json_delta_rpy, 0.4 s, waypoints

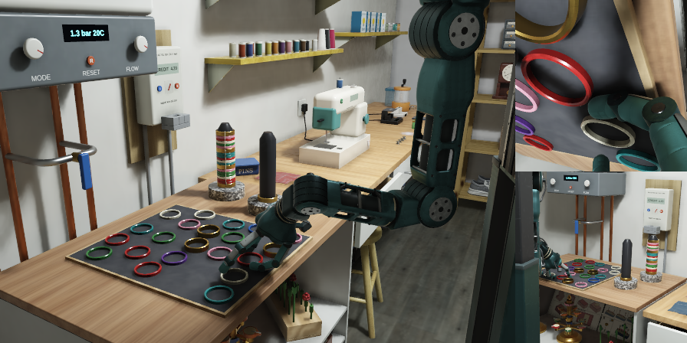R 436 63 14, 45 7 -89, -33 94 -9, 95, tips 0 -81 153, -2 -1 143, -73 42 153. Base. Camera 224 960 523, 21 -93 -30, -98 -22 0

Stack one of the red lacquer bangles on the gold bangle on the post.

{"arm": {"position": {"x": -0.2, "y": 0.0, "z": -0.1}, "grip": 0.61, "thumb": {"thumb_x": 0.0, "thumb_y": 7.7, "thumb_z": -1.1}, "index": {"index_x": -0.2, "index_y": -0.5, "index_z": 0.4}, "middle": {"middle_x": 0.1, "middle_y": 0.0, "middle_z": 0.0}}, "base": {"forward": -0.1, "left": 0.0, "turn_left": 0.0}}
